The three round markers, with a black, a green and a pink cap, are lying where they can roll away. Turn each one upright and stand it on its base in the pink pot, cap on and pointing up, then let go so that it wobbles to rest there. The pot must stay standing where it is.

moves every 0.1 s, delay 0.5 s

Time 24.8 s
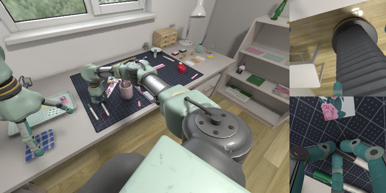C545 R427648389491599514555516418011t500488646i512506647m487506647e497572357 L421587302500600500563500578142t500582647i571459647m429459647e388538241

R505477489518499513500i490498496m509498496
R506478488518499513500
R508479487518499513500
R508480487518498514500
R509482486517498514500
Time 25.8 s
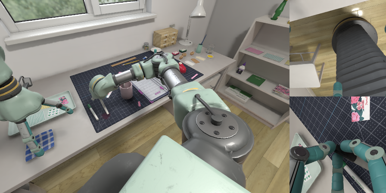C545 R429628385458570558540572443011t500488646i512506647m488507647e521570363 L420587302500600500563500578142t500582647i571459647m429459647e388538241

R525447509510499507500e531480502
R527446512509499507500
R529448515509499507500
R530449517508499506500
R532451519509499506500
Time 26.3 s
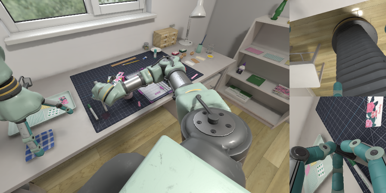C545 R433617381446549569529587460011t500488646i512507647m488507647e529572363 L420587302500600500563500578142t500582647i571459647m429459647e388538241

R534453520509499506500t500503499m510497496
R537457522509499507500
R539460523509499507500
R543468526511499508500
R544477527512499508500
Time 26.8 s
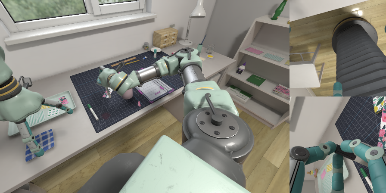C545 R444595387441533574520594473011t500488646i512507647m488507647e546563363 L420587302500600500563500578142t500582647i571459647m429459647e387538241

R539491524511499508500
R530501518509499507500
R517505509
hold
hold
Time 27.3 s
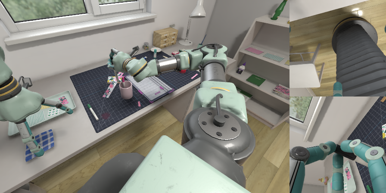C545 R460576397437517576510599486011t500488646i512507647m488508647e567558357 L420587302500600500563500578142t500582647i571459647m429459647e387538241

hold
hold
R502509499
R504521499501500501500t500502499i489497495
R504536500
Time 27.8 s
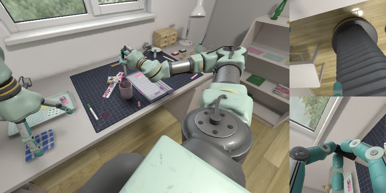C545 R472575405436503576502600498011t500488646i512507647m488508647e578557351 L420587302500600500563500578142t500582647i571459647m429459647e387538240

R504545500501499502500
R503551499
R502553498t500502499
R501552498e479518509
R501551498e477519509
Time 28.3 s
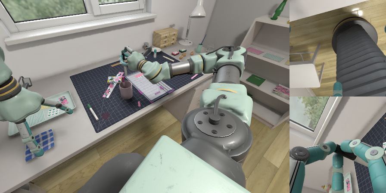C545 R472578405436502577502600498011t500488646i512507647m488508647e578557352 L420587302500600500563500578142t500582647i571459647m429459647e387538241

R500544498
R501536498
R501524498
R501515498
R500507498
